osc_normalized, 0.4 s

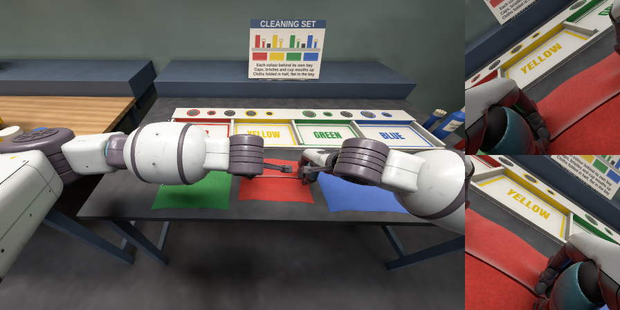R 593 -256 20, 1 0 -100, 100 -7 1, 6, tips 22 48 152, 30 74 154, 6 75 154. L 606 -58 19, 0 0 -100, -100 7 0, 0, tips 22 -56 148, 30 -70 151, 6 -75 151. Base. Head 0 46. Camera 240 1 502, 70 0 -72, 0 -100 0

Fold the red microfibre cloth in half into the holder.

[0.003, 0.005, -0.004, 0.000, 0.000, 0.000, 1.00, 0.013, 0.104, -0.040, 0.001, -0.067, -0.025, 0.000, -0.037, -0.012, 0.000, 0.002, -0.007, 0.000, 0.000, 0.000, 1.00, 0.007, -0.033, -0.009, 0.002, 0.029, -0.004, -0.001, 0.018, -0.002, 0.000, 0.000, 0.000, 0.000, 0.000]
